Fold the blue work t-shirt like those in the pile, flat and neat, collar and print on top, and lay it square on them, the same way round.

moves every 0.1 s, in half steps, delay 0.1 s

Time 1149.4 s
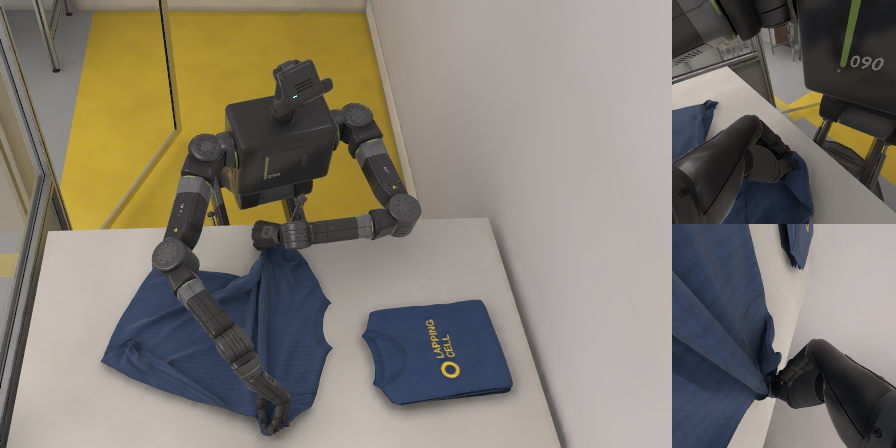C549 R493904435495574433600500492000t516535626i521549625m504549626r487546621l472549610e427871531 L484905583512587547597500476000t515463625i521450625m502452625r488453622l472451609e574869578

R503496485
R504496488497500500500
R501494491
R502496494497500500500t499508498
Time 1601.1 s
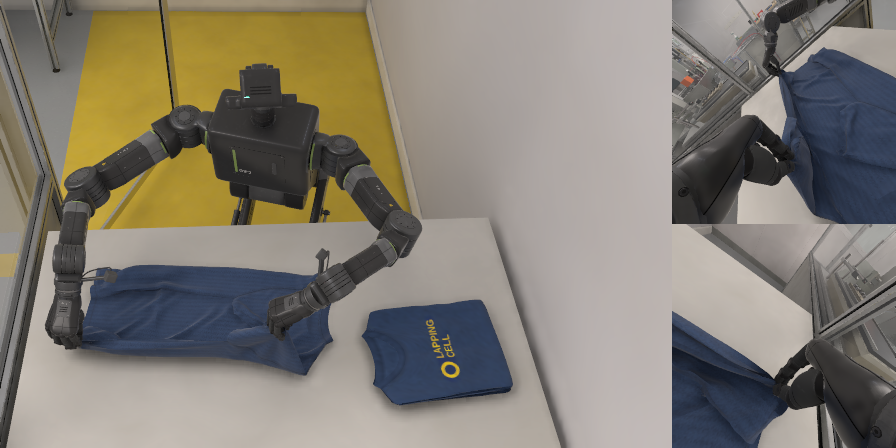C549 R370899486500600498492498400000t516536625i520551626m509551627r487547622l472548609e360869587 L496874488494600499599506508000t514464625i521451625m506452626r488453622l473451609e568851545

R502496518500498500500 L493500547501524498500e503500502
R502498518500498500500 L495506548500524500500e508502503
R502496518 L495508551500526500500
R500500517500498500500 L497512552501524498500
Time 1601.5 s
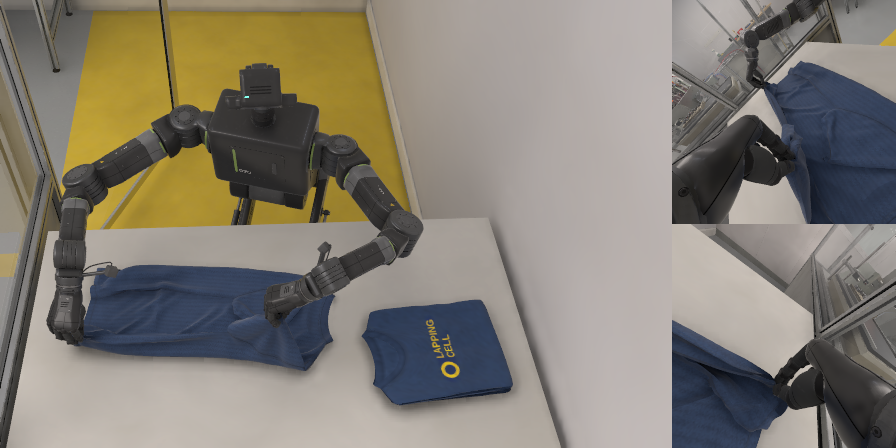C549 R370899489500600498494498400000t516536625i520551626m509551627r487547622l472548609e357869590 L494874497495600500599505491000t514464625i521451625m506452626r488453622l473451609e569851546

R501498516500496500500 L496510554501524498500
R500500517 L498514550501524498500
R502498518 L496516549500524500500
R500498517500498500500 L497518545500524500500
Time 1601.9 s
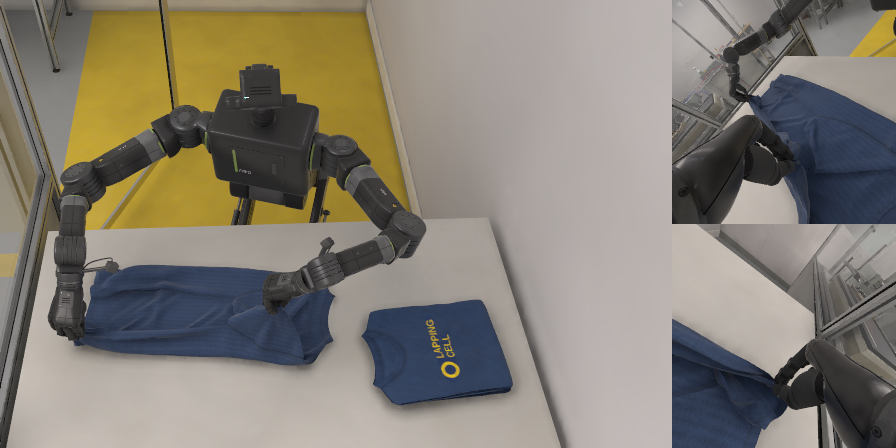C549 R370899492500600498496498400000t516536625i520551626m509551627r487547622l472548609e355870592 L494877507496600501597504475000t514464625i521450625m506452626r488453622l473451609e572853547

R500498517 L498518540498522499500
R499502514 L497520538500520497500
R501502516 L497524535500518497500
R499504514500498500500 L497528535501516498500e503508502
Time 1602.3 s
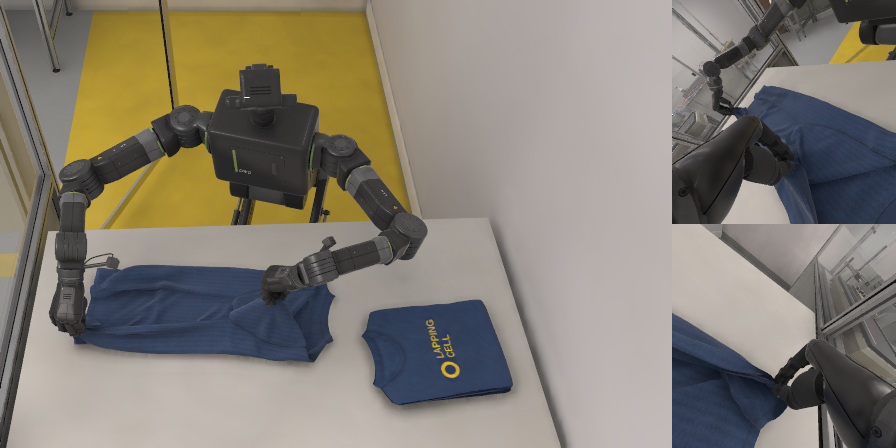C549 R370900495500600498497498400000t516536625i520551626m509551627r487547622l472548609e354870595 L493881515497600501592503460000t514464625i521450625m506452626r488453622l473451609e573856548

R499506514 L498532533500514500500
R502508514 L498536533500516500500
R502508514 L501540530498516499500
R501508513 L498540526500514497500
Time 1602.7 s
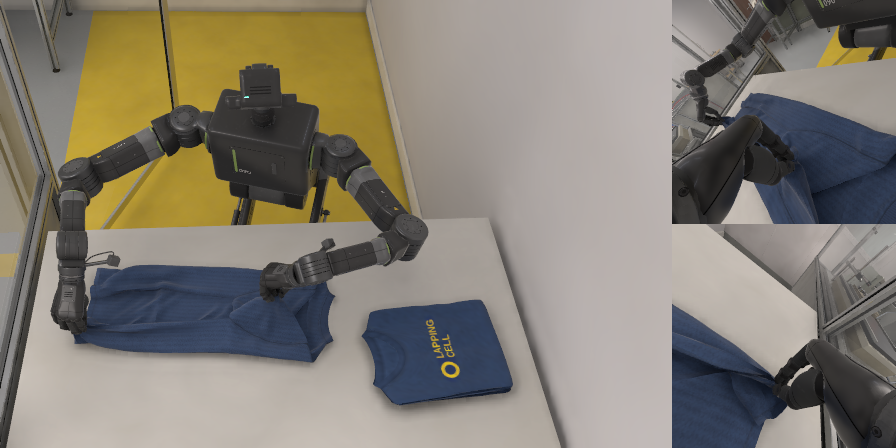C549 R370901498500600498498498400000t516536625i520551626m509551627r487547622l472548609e352871597 L492888522498600501587502450000t514464625i521450625m506452626r488453622l473451609e574858549

R499508512 L498538523500514497500
R500508510500498500500 L499534519500512500500
R501506508 L501532516500510500500
R501504508 L501526513498508499500
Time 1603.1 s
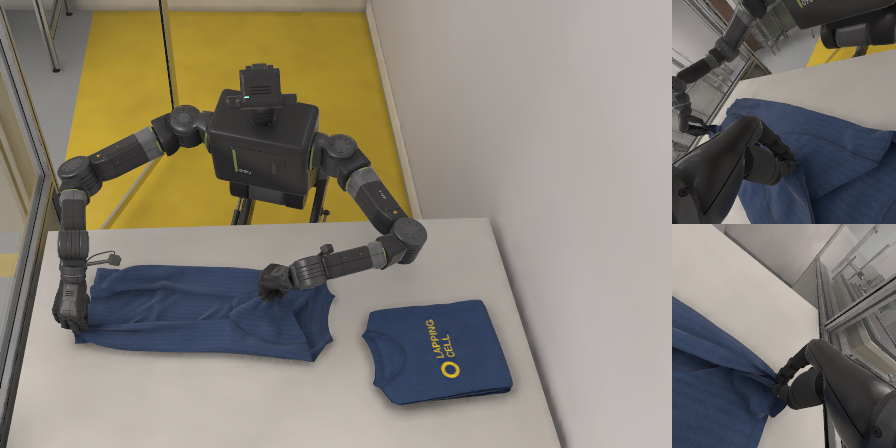C549 R370903500500600498498498400000t516536625i520551626m509551627r487547622l472548609e351872599 L492896526499600500582501442000t514464625i521450625m506452626r488453622l473451609e574862549

R500504507 L499522512498508499500
L499516509
R499502504 L501512506500504500500
L502506504
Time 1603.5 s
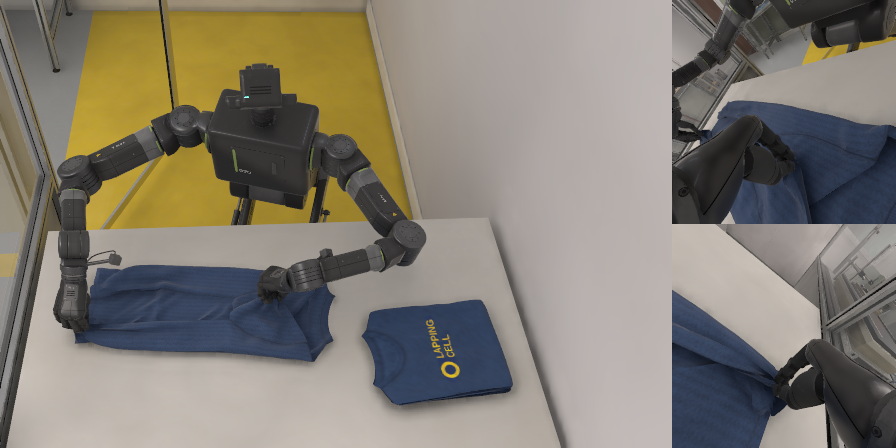C549 R370905501500600498498498400000t516536625i520551626m509551627r487547622l472548609e351873601 L492901528500600500578500438000t514464625i521450625m506452626r488453622l473451609e574864549

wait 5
L502498501
hold
hold
R503498502497500500500 L500502503498500499500
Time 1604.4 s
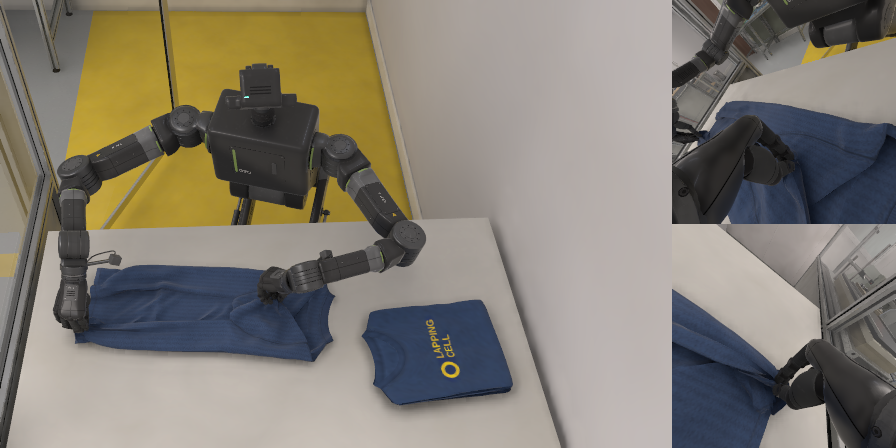C549 R370905501500600498498498400000t516536625i520551626m509551627r487547622l472548609e351873601 L492902528500600500578500437000t514464625i521450625m506452626r488453622l473451609e574865549

R502500504494500501500 L500504507498502499500
R501504506490500500500 L498508513497502498500
R500504507486500499500 L497510515496504495500
R501506508483500500500 L495512516496504495500e497496498
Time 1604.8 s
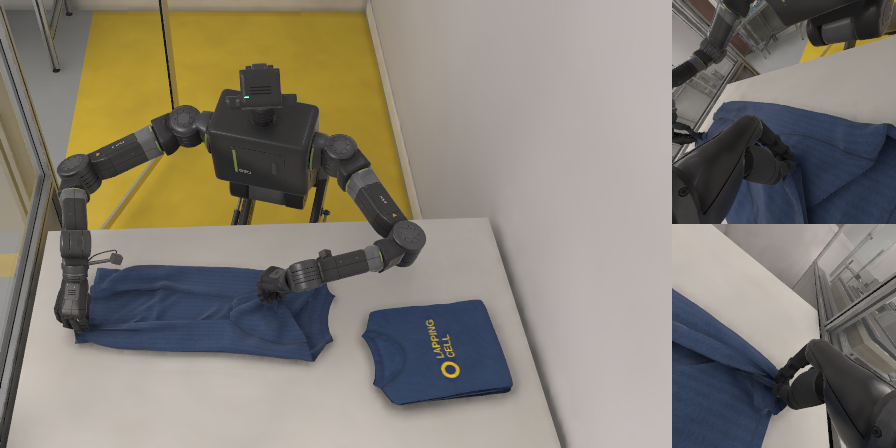C549 R370906501500600493498493400000t516536625i520551626m509551627r487547622l472548609e350873603 L492903529501600498577498437000t514464625i521450625m506452626r488453622l473451609e574865549

R501504508483500500500 L495514516496504495500
R503506507483500500500 L495512516495504496500
R503504507484500501500 L495514516495504496500
R503504507487498501500 L496510512
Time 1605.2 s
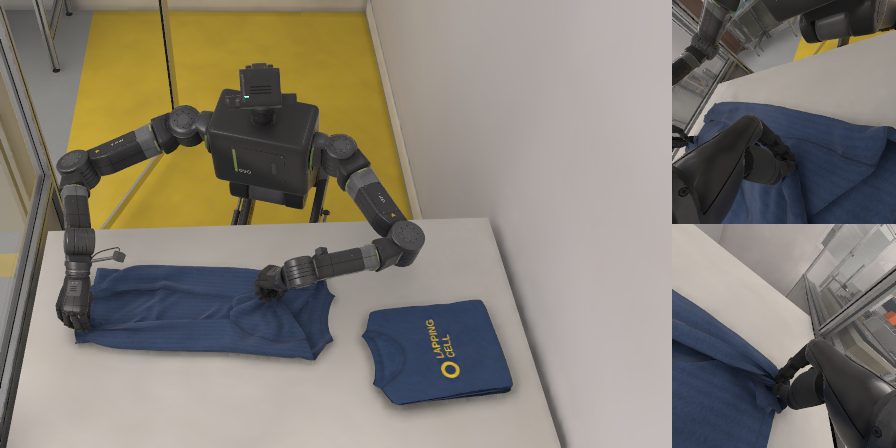C549 R370907502500598481498481402000t516536625i520552626m509551627r487547622l472548609e348875609 L491906532505600495575494434000t514464625i521450625m506452626r488453622l473451609e573865549

R501502506490498500500 L497506510498502496500
hold
L500500503
hold
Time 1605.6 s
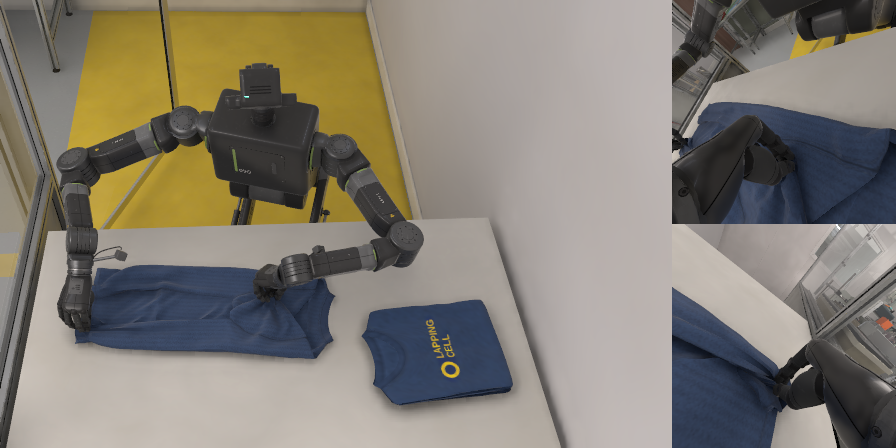C549 R370908502500597476499476403000t516536625i520552626m509551627r487547622l472548609e347877612 L490908534507600494574491434000t514464625i521450625m506452626r488453622l473451609e572865548

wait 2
Rt503534483i499482491m496488493r500501500l500501500 Lt505466483i498520490m499509494r500499500l500499501
Rt501520491i500493496m496498496r500508500l498509501 Lt503479491i500506497m498501497r499493501l498493501
Rt500497498i501513500m498515500r499519502l498521501 Lt501499498i500491500m499490499r500487501l498484501
Rt500482500i500520499m501518499r500528502l500522500 Lt500512500i500484501m498478502r499476502l499481500
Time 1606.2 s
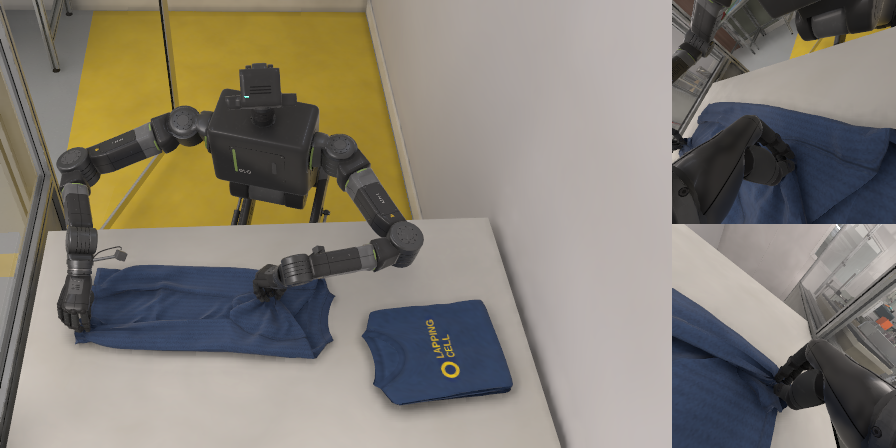C549 R370908502500597476499476403001t515538624i521554626m504554626r487552622l471554610e347877612 L490908534507600494574491434000t515462624i522448626m505450625r487449622l472447610e572865548

Rt500478501i500519500m500514499r500519500l502517499 Lt500516501i499482500m499481501r500484499l501488500
Rt500484501i500512500m500511499r501509498l502509499 Li500488499m499489500r501493499l501493499
Rt500495500l501505499 Lt500505500r501498499l501496499
Ri500501500 Lt500501500i500499500
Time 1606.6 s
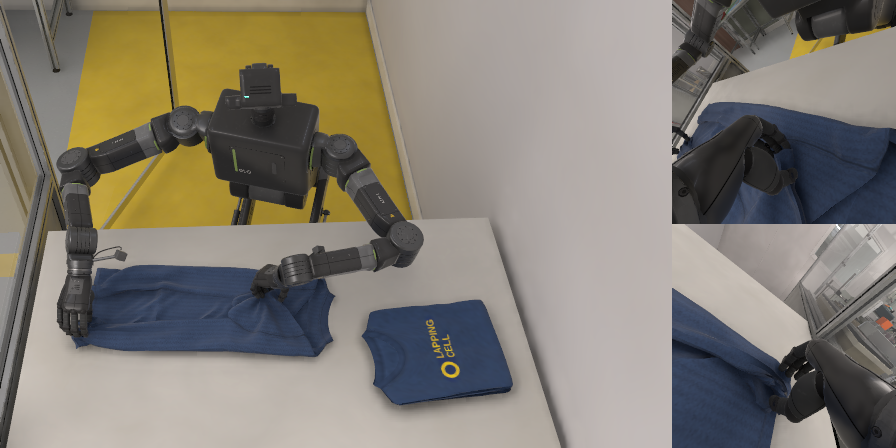C549 R370908502500597476499476403040t515519624i521574626m504573625r487574622l472575609e347877612 L490908534507600494574491434030t515476624i521431625m504430625r488432622l472430609e572865548

Rm500501500l500501500
Li500501500
Lt500499500i500501500
hold
hold
hold
Lr499499500
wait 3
Lr501500500
hold
hold
R502492501 L500494503
R502488501 L499488504500500503500
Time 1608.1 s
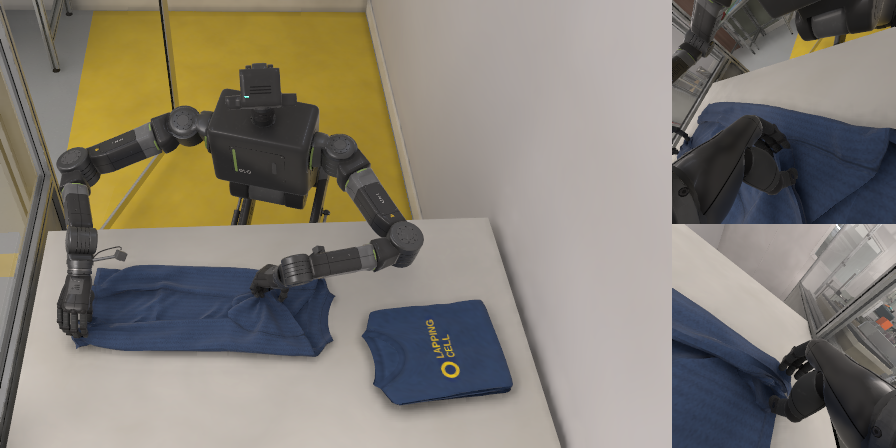C549 R370908502500597476499476403041t515519624i521575626m504575625r488574622l472577609e347877612 L490908534507600494574491434030t515475624i521431625m504430625r488430622l472428609e572865548

R500480503503502500500 L498480506502498504500
R500474503 L498476506
R500466503504500501500 L498468506502496504500m500501500
R500462503504500501500 L498464506504496505500
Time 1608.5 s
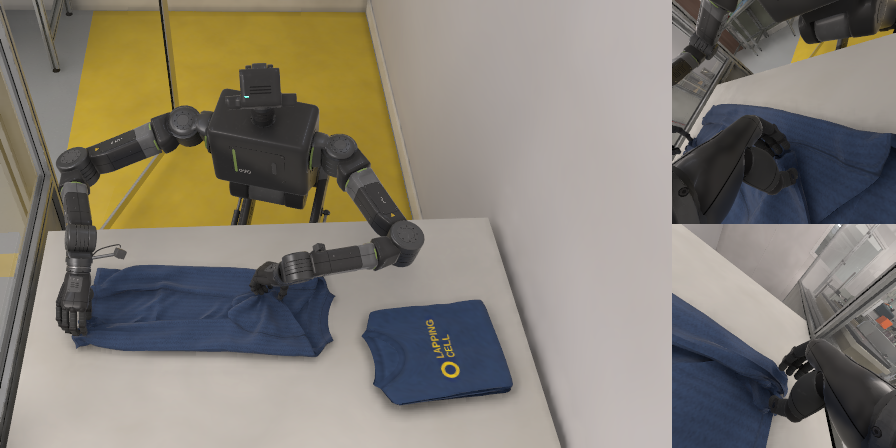C549 R370905502500597477498477403041t515519624i521575626m504575625r488574622l472577609e347875611 L490905534505600495575493434030t515475624i521431625m504430625r488430622l472428609e573864548

R500460503506500499500 L499462504505496506500
R502460504506500499500 L500462503505496506500
R504460505504498501500e500480490 L502464501504492505500
R505460506504496501500e500478490 L503466500504488505500
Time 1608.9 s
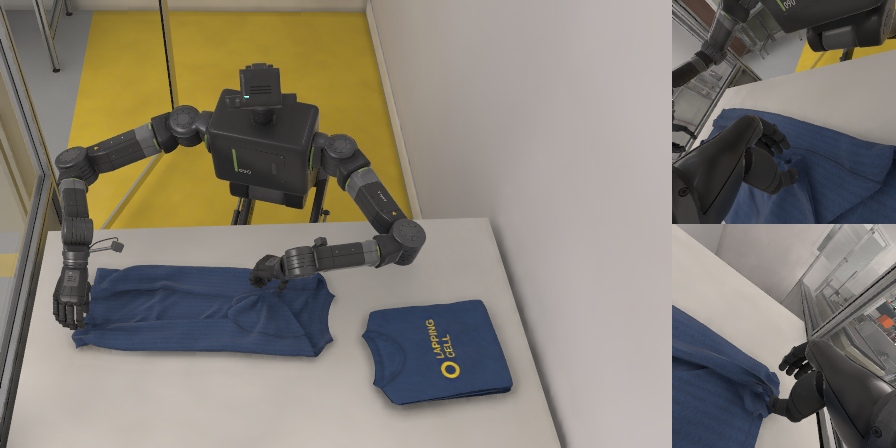C549 R370898503500598481498481402041t515519624i521575626m504575625r488574622l472577609e347873609 L489898535501600498577498436029t515475624i521431625m504431625r488430622l472428609e573863549

R507462510504492501500 L505468496502482504500
R512464514503488500500 L509468491502478504500
R517464517502486501500 L514470488500476503500
R522466524500486500500 L520470482500476503500e522482514
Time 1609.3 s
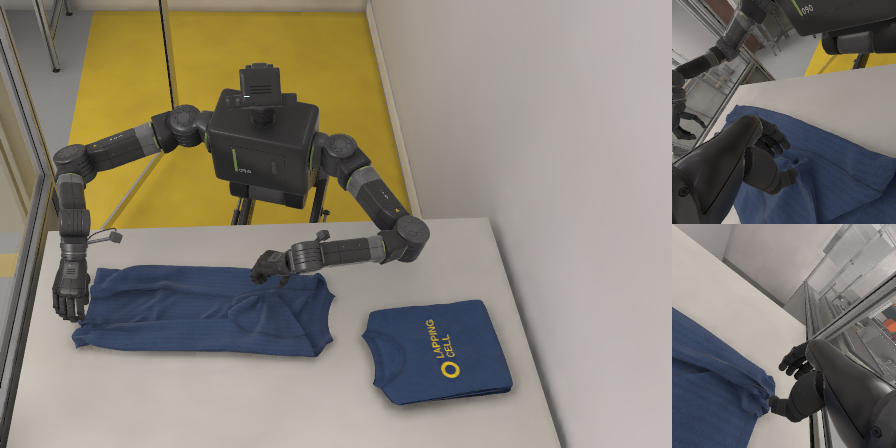C549 R371891505501599483503483401041t515519624i521575626m504575625r488574622l472577609e346869608 L490891534499600500584501445029t515475624i521431625m504431625r488430622l472428609e576861550

R529466528500486500500 L524472478500474503500
R534466532502486501500 L527474473502474501500
R540466534502486501500 L529474467500474503500
R545468537503486500500 L535474461500474503500
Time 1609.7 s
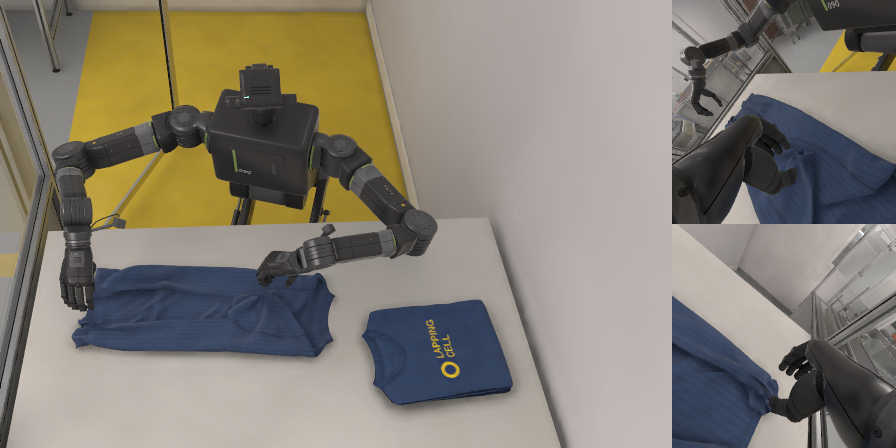C549 R376884509502599484513484402041t515519624i521575626m504575625r488574622l472577609e345867610 L494886530497600500592503461029t515475624i521431625m504431625r488430622l472428609e581858553

R548470542503486500500 L539476457500474503500
R553470546501486498500 L543478454500476503500
R558472549501486498500 L545478451500476503500
R560472551502486501500 L546480450500476503500
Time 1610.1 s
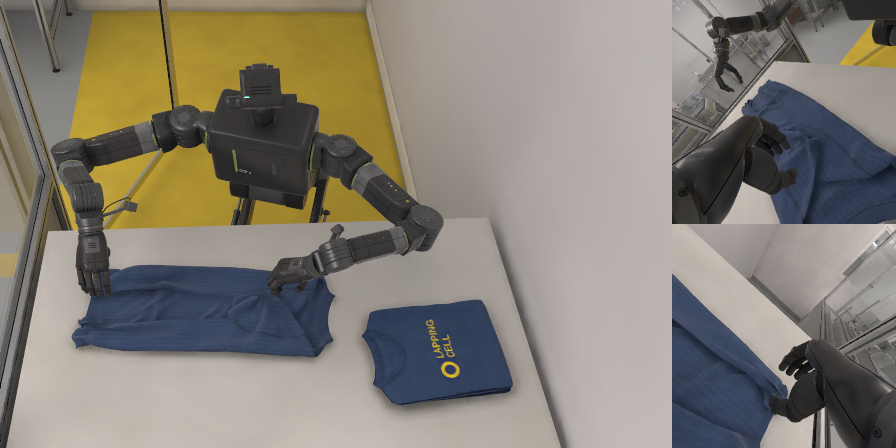C549 R386879517503599485522485404041t515519624i521575626m504575625r488574622l472577609e345865611 L501882521495600500597505478029t515475624i521431625m504431625r488430622l472428609e585857557

R556476548502486501500e498486503 L544482450502476501500
R552478545503488500500 L541486453502480501500
R543482539501490498500 L535490461500484500500
R538486533501492498500 L531492468499486502500
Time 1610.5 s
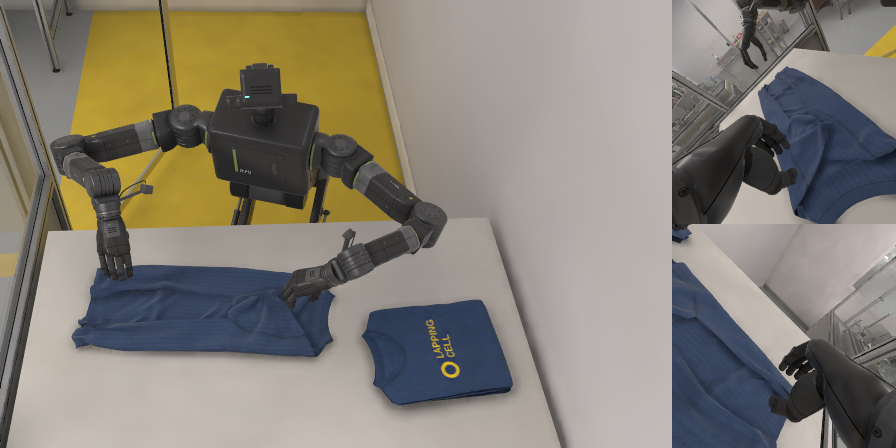C549 R397874527504599486531486406041t515519624i521575626m504575625r488574622l472577609e344863612 L510878511493600501600507494029t515475624i521431625m504431625r488430622l472428609e587856558

R528490526500494500500 L523492475499490502500
R523492519 L518494481500492500500e502492501
R512494511
hold
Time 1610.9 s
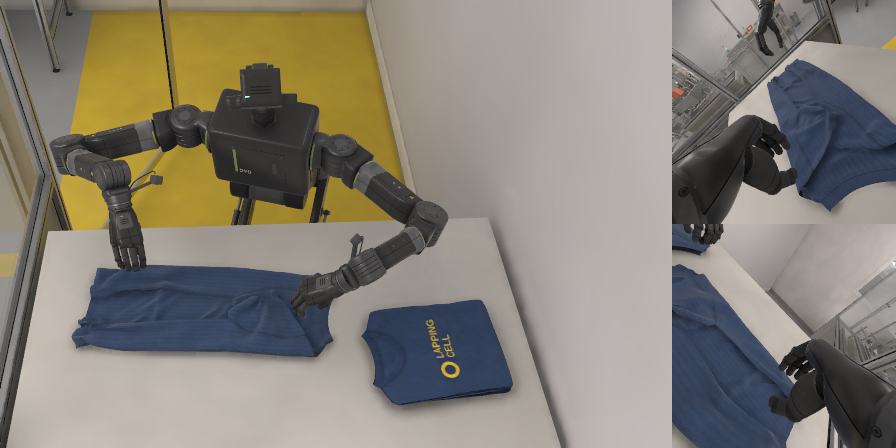C549 R403872532505599487535486407041t515519624i521575626m504575625r488574622l472577609e344862612 L515877505493600500600507501029t515475624i521431625m504431625r488430622l472428609e587855559

hold
hold
hold
R497500498t500502500i500497500m500497500r500497500l500497500 L498500503500502500500
R492502494t500505500i500495500m500495500r500495500l500495500 L494502508500506500500
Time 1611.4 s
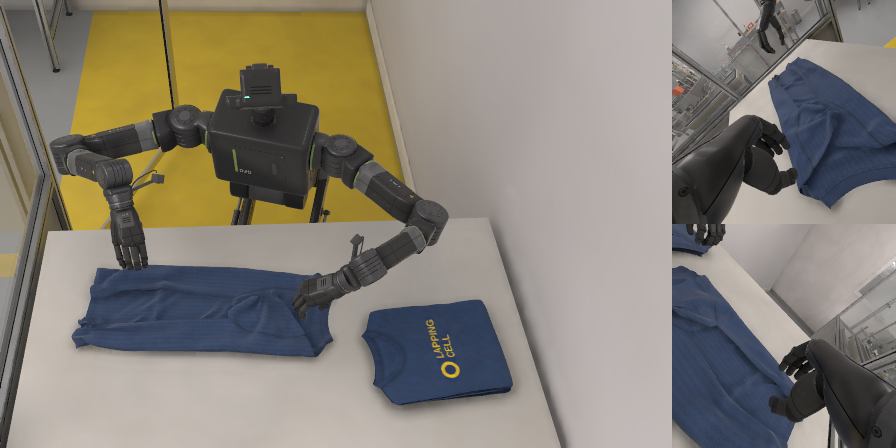C549 R404872532505599487535486407041t515519624i521574626m504575625r488574622l472577609e344862612 L515877504493600500600507502029t515475624i521431625m504431625r488430622l472428609e587855559

R485506489502500501500r500496500 L491504513500510500500
R481510486t500502500m500499500 L487504518498512499500
R475512480503502500500t500509498i500494498m500498499 L482506522498516499500
R470514473t499500500i500499500m499500500 L480508525498518499500
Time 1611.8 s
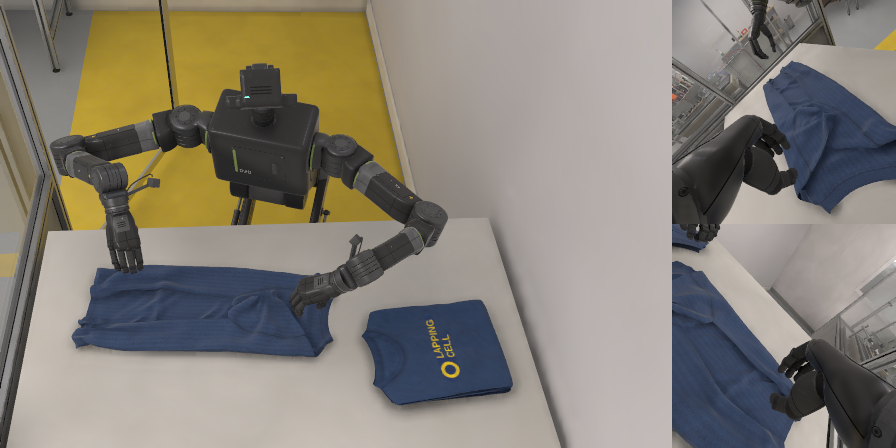C549 R401874530504599488535487407031t516523624i521569625m504570625r488570622l472572609e344863612 L513878507493600500600507495029t515475624i521431625m504431625r488430622l472428609e587855559

R465516470502502501500t500505499i500497499m500498499 L477510528500522500500
R463518469502502501500t500497501i500503501m500500501 L476512530500524500500
R463518466t500498501 L475514531500524500500
R463518466502504501500 L475512531498524499500
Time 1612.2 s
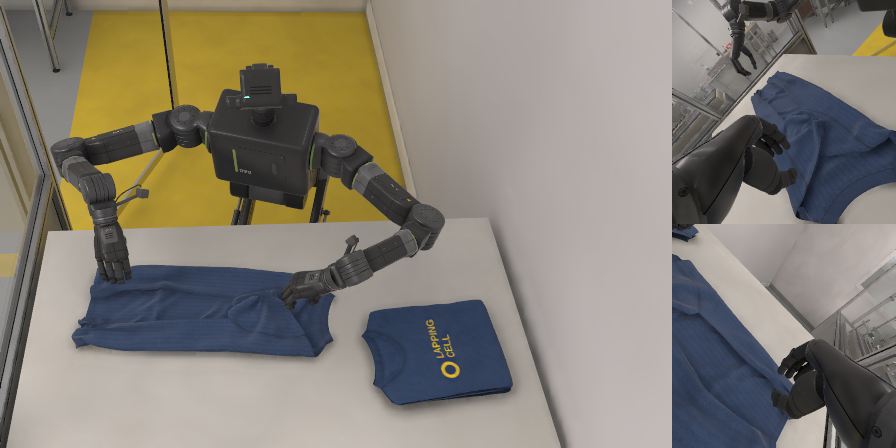C549 R394877523504599489534489407027t515526624i521568625m504569625r488570622l472572609e345864611 L508881512494600501598506480029t515475624i521431625m504431625r488430622l472428609e585856557

R463518469 L475512531498524499500
R463518469 L475512531498524499500
R463518466502502501500 L475514531501524498500
R463518466502504501500 L475512531501524498500
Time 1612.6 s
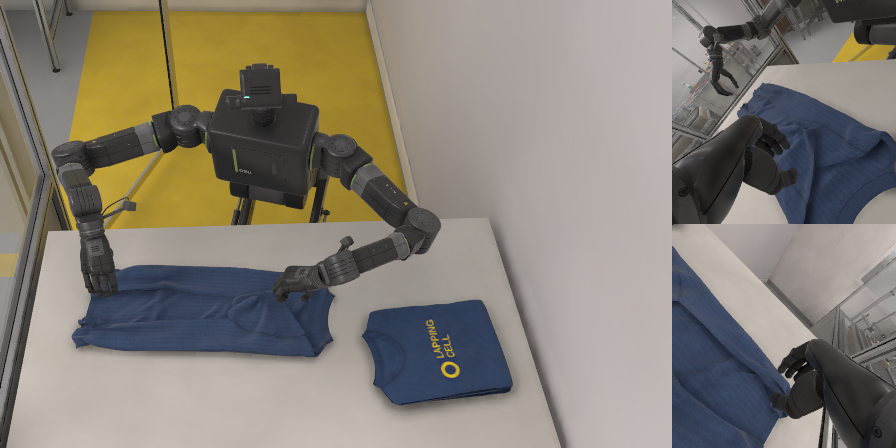C549 R386881516504599490532490406030t515524624i521569626m504570626r488570622l472572609e346866609 L503884518495600501593505464029t515475624i521431625m504431625r488430622l472428609e583858555

R463518466 L476512530500524500500e482500487
R463518469502502501500 L476512530500524500500
R463516469502502501500 L475512531498524499500
R465518467502504501500 L477514532498524499500
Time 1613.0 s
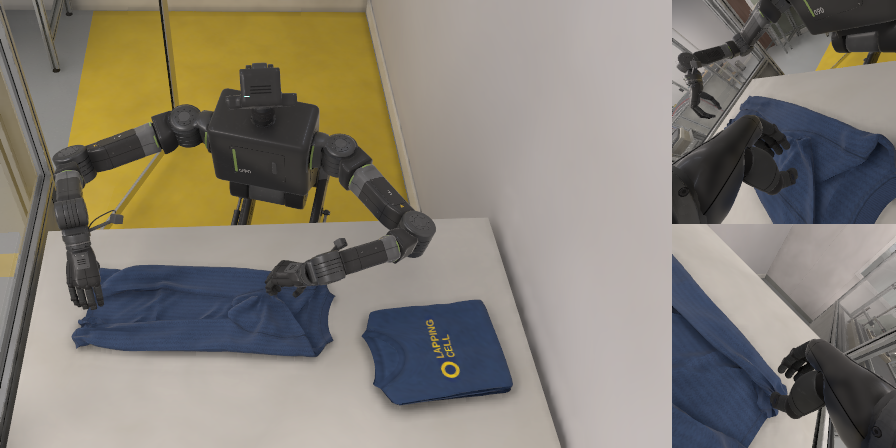C549 R378886509503600492531492405030t515524624i521569626m504570626r488570622l472572609e347867606 L498887524496600502586505449029t515475624i521431625m504431625r488430622l472428609e579859552

R466516468 L476512530498522499500
R467514471 L478510526501520498500
R473512476502502501500 L482508524501518498500
R478510482 L486506519500514500500
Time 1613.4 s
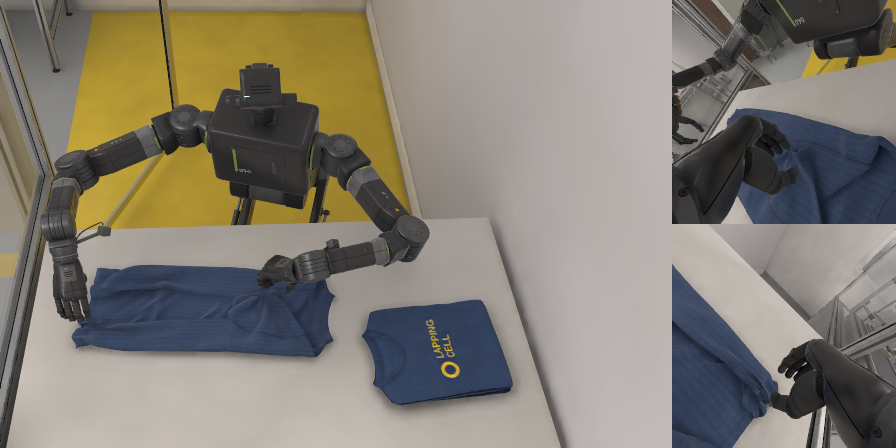C549 R371889503503600493529492405030t515524624i521569626m504570626r488570622l472572609e349868602 L494889529497600502577503436029t515475624i521431625m504431625r488430622l472428609e575860550

R485506487 L491506516500510500500
R490502490 L495504511500508500500
R495500496
R498498499
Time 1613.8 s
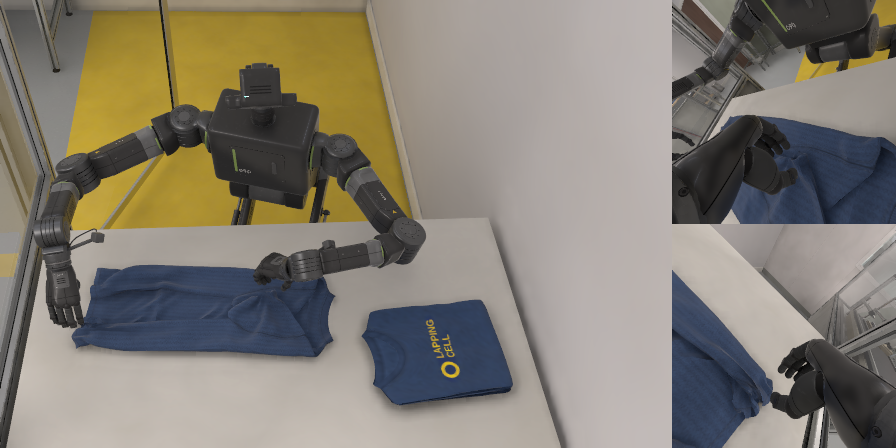C549 R368891500503600494528493404030t515524624i521569626m504570626r488570622l472572609e351868599 L492891532498600502572503431029t515475624i521431625m504431625r488430622l472428609e573861548

L500498503
hold
hold
R505498511502502501500t500502500i500499500m500499500r500496500l500496500 L499500504500502500500t500499500i500501500r500501500l500501500
R506502519503506502500t501509498i500495499m500497499 L497506508502504501500
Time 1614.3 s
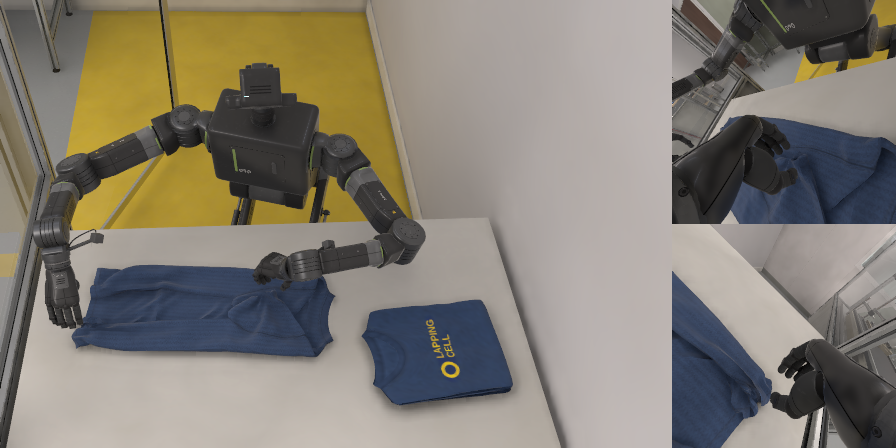C549 R368891500502600494528493404030t515524624i521569626m504570626r488570622l472572609e351868599 L492891532497600502572503431029t515475624i521431625m504431625r488430622l472428609e573861548

R509506531506508502500t500502500i500497500r500498500l500498500e486494522 L495512511502508501500
R511510540506510502500t500505499i500497499m500498499r500499500l500499500 L494518515502512504500
R509512541509512501500t501512497i500494498m500496499 L493520517502514504500
R509516539510514503500t499500500i500499500m500501500 L494522515503514502500
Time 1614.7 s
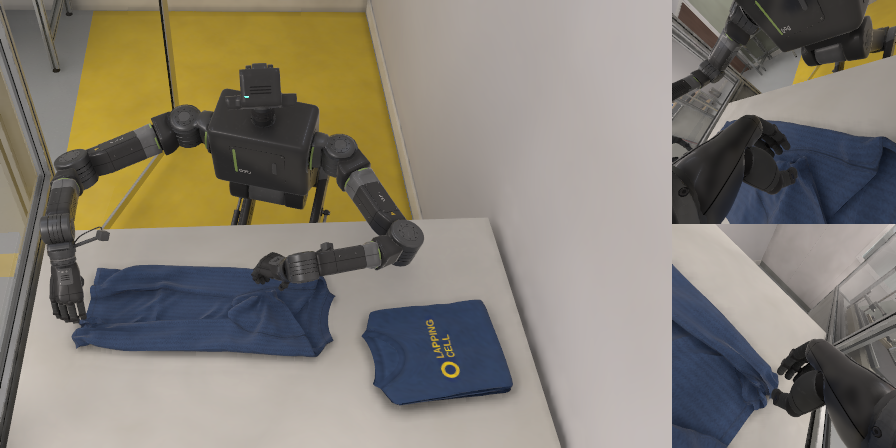C549 R370892505501600497524497403022t515529624i521566625m504567625r488566622l472569609e349867603 L490893534497600504569505427028t515475624i521432625m504431625r488431622l472429609e572863548

R509520531510514503500t500504499i500497500m500499500 L495524511503514502500
R507522525510512503500t499492502i500503501m500500501 L497526508503512502500e491510496
R504522515509510501500i500502501 L499526504502510501500
R504524508506510502500 L500524503502506501500
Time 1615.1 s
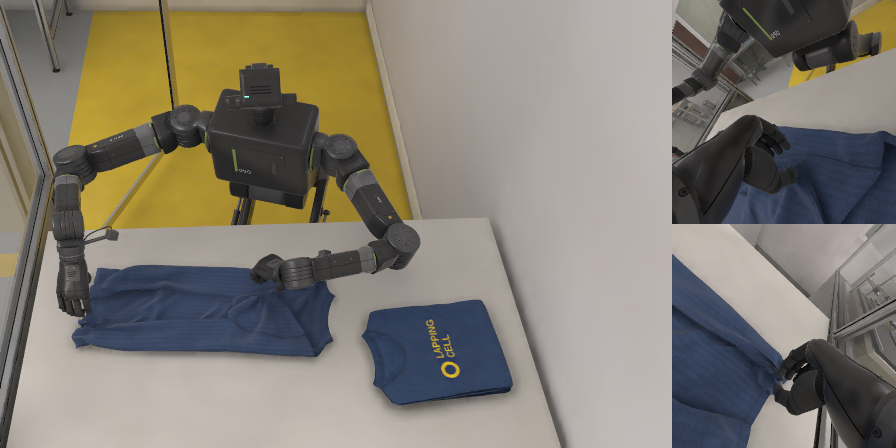C549 R371897512499600504515504401015t515534623i521563625m504566625r488566622l472568609e347868606 L489898536495600506561508421028t515475624i521432625m504431625r488431622l472429609e570866547

R504528505 L500524503
R503530502 L502524501
R500528503 L502522501
R500522500 L502518501
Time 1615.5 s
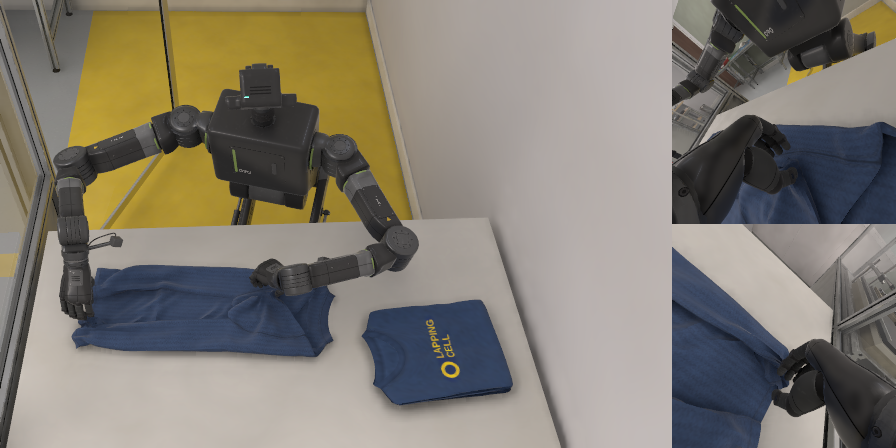C549 R371903513499600507510507401022t515528624i521565626m504565625r488566622l472568609e347870607 L489904536495600507559509420028t515475624i521432625m504431625r488431622l472429609e569868547

R500518503 L502512501
R502512501 L502508501
R502504501 L502504501
hold
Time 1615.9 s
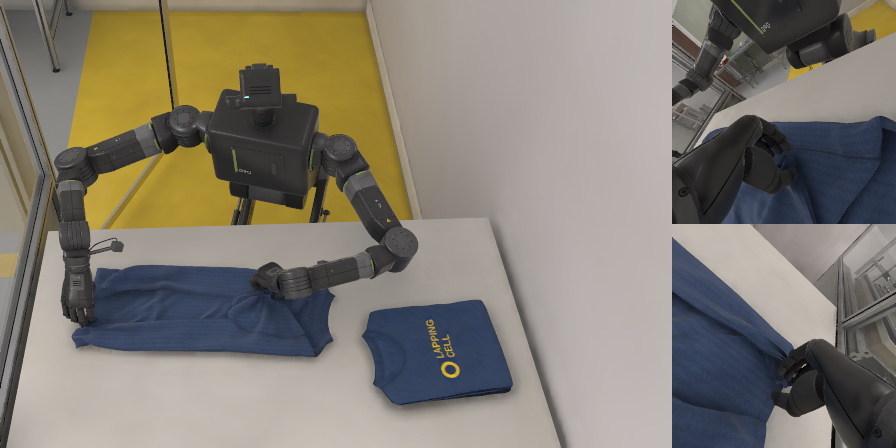C549 R371907513499600507510507401022t515528624i521565626m504565625r488566622l472568609e347871607 L489907536495600507559509420028t515475624i521432625m504431625r488431622l472429609e569870547

R502498501
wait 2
L500500503
R502500501 L500502503
R500502503 L500504503
